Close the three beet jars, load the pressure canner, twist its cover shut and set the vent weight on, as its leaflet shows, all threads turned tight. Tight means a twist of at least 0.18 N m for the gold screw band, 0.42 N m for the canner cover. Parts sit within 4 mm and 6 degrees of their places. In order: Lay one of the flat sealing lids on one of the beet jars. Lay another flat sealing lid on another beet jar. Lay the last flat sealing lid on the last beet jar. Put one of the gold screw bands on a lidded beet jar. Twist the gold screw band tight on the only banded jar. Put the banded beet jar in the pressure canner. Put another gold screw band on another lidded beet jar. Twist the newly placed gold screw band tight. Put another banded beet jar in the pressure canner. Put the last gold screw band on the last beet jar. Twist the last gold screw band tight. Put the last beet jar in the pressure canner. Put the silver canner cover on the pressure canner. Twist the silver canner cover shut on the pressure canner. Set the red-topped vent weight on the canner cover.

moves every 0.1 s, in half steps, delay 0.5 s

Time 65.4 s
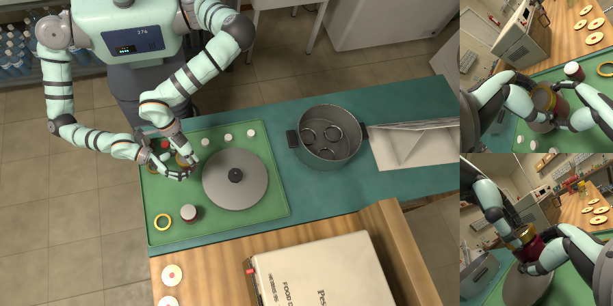C567 R471733341594521528528500404051t513508604i518572605m503572605e359745382 L472721341501600500429500571051t513493604i518429606m503429605e511653401

L499496503499610503500
L498496501499610503500
L500496500501608502500
L498496501501610502500
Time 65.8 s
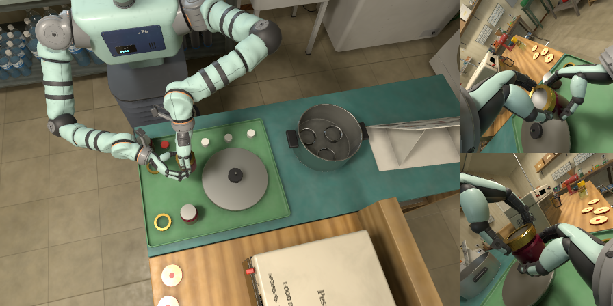C567 R471732342594521527528500404051t512508604i518571605m503572605e359745382 L472721342502600501487499599051t514493604i518429606m503429605e530665408

L497496502501610502500
L497496504501600502500
L497496504501582502500
L495494503500562500500
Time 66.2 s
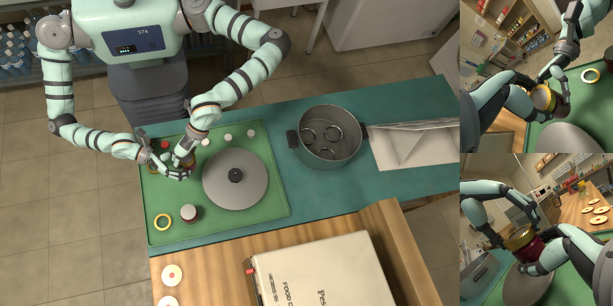C567 R471733342594521527528500404051t512507604i518571605m503572605e359745382 L472721342502600500572499569051t513493604i518429606m503429605e538676411

L497494504501542497500e458510471
L497496504501524497500
hold
hold
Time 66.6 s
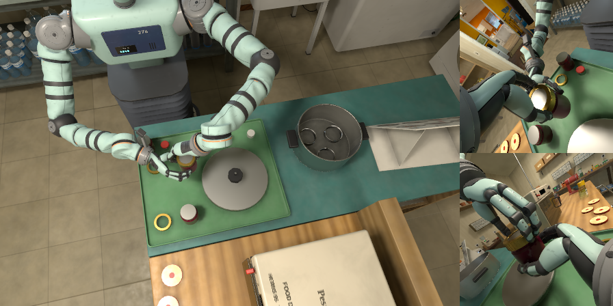C567 R471733341594521527528500404051t513507604i518571605m503572605e360745382 L472722341500600499600499496051t513492604i518428605m503429605e529686402

hold
hold
hold
hold
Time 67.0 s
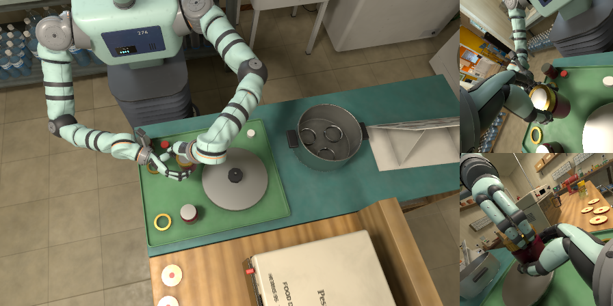C567 R471733341594521527528500404051t513507604i518571605m503572605e360746382 L472722341500600500592500462051t512492604i518429605m503429605e522688396

L497496504
hold
hold
L497496504t501485499i499510499m501506499
